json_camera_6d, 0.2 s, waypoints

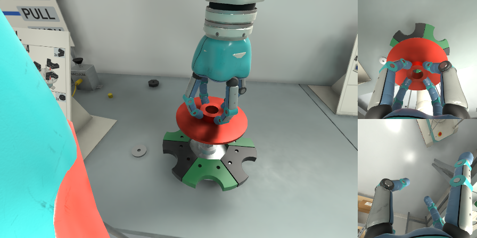R 409 313 -56, 1 75 67, 51 -58 64, 46, tips 0 -29 123, 93 0 111, 0 29 123, -96 0 109. L 61 -16 290, 0 75 66, 95 -21 24, 33, tips 0 23 122, 24 0 122, 0 -24 122, -23 0 122. Base. Head 50 42. Camera 340, 0 -75 -66
{"right": {"position": [0.409, 0.313, -0.056], "rotation": [-0.860, -0.333, 0.386, 0.509, -0.576, 0.640], "gripper": 0.046, "thumb": [0.000, -0.029, 0.123], "index": [0.093, 0.000, 0.111], "middle": [0.000, 0.029, 0.123], "ring": [-0.096, 0.000, 0.109]}, "left": {"position": [0.061, -0.016, 0.290], "rotation": [-0.321, -0.631, 0.707, 0.947, -0.210, 0.242], "gripper": 0.033, "thumb": [0.000, 0.023, 0.122], "index": [0.024, 0.000, 0.122], "middle": [0.000, -0.024, 0.122], "ring": [-0.023, 0.000, 0.122]}, "base": [0.000, 0.000, 0.000], "head": [0.870, 0.727]}

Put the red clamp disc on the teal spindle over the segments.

{"right": {"position": [0.409, 0.313, -0.057], "rotation": [-0.861, -0.332, 0.386, 0.509, -0.576, 0.639], "gripper": 0.045, "thumb": [0.000, -0.030, 0.123], "index": [0.096, 0.000, 0.108], "middle": [0.000, 0.030, 0.123], "ring": [-0.096, 0.000, 0.109]}, "left": {"position": [0.064, -0.013, 0.286], "rotation": [-0.321, -0.628, 0.709, 0.947, -0.211, 0.241], "gripper": 0.018, "thumb": [0.000, 0.011, 0.116], "index": [0.003, 0.001, 0.112], "middle": [-0.001, -0.004, 0.112], "ring": [-0.003, 0.001, 0.113]}, "base": [0.000, 0.000, 0.000], "head": [0.870, 0.727]}
